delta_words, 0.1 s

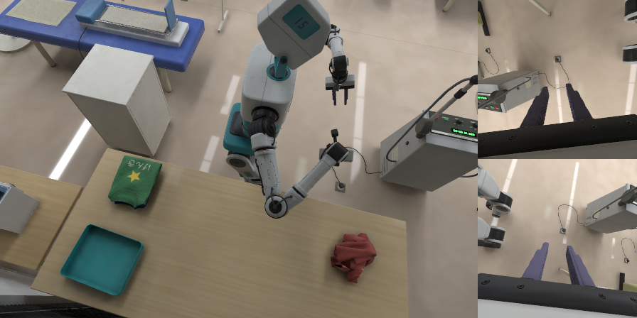R 463 1100 573, 31 88 37, 95 -25 -20, 40. L 552 1114 908, 33 94 -7, -92 34 18, 39. Base. Camera 2100, 2 89 46, 100 -2 0

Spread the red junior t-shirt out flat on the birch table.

R right 0 tipaway 0 L right 0 B556500501
